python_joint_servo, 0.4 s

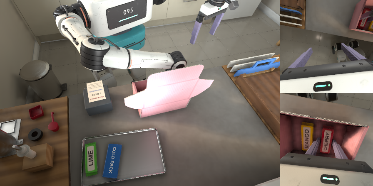R joints 100 4 -111 81 -76 72 -89, 462 24 775, 0 0 -100, 31 95 0, 56. L joints -17 123 33 119 123 -85 42, 354 308 966, 0 0 -100, 0 -100 0, 128. Torso joints 248. Base. Camera 752 -345 1473, -46 32 -83, 55 83 2
right.servo_j([1.745, 0.071, -1.930, 1.405, -1.334, 1.265, -1.556])
right.gripper.move(0.056)
left.servo_j([-0.299, 2.148, 0.579, 2.069, 2.154, -1.489, 0.729])
left.gripper.move(0.128)
torso.move(0.248)
base.move(0.000, 0.000, 0.000)

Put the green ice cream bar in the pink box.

right.servo_j([1.880, 0.117, -1.858, 1.438, -1.231, 1.374, -1.578])
right.gripper.move(0.017)
left.servo_j([-0.298, 2.148, 0.579, 2.070, 2.155, -1.490, 0.729])
